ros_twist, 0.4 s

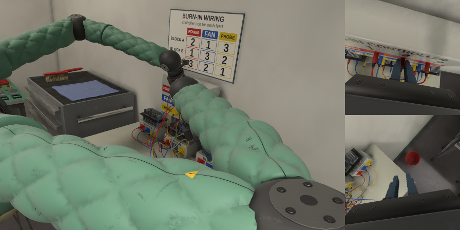R 595 -403 1089, 35 -24 -91, -57 -82 0, 20. L 869 -38 1115, 56 0 -83, 0 -100 0, 10. Base. Camera 69 -782 1476, 64 66 -39, 74 -67 6

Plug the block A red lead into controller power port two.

right_twist: {linear: {x: 0.000, y: 0.000, z: 0.000}, angular: {x: 0.00, y: 0.00, z: 0.00}}
right_gripper: {position: 0.020}
left_twist: {linear: {x: 0.000, y: 0.000, z: 0.000}, angular: {x: 0.00, y: 0.00, z: 0.00}}
left_gripper: {position: 0.025}
cmd_vel: {linear: {x: 0.000, y: 0.000}, angular: {z: 0.000}}
